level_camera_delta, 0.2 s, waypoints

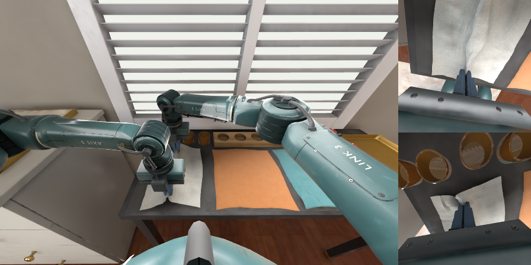R -91 387 385, 0 100 1, 100 0 0, 2. L -93 386 207, 1 100 0, 100 -1 0, 2. Base. Head 0 38. Camera 432, 0 62 79, 100 0 0

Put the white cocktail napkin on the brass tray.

R500483500500500500498 L501483500500500500502 B500500500 E499500
